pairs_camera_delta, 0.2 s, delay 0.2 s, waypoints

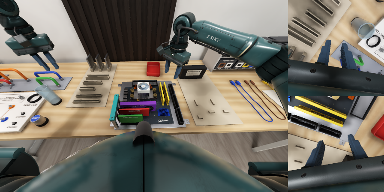R 141 -118 498, 0 64 76, -59 -62 52, 54. L -419 -132 434, 0 64 77, -91 32 -27, 24. Base. Head 0 50. Camera 429, 0 -64 -77

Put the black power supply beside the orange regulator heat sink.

R: position x=+77 y=-39 z=+40 rotation rx=+0.1 ry=+10.8 rz=+12.6 | L: position x=+0 y=+0 z=+0 rotation rx=+0.1 ry=+0.7 rz=+0.4 | base forward=+0 left=+0 turn_left=+0.0
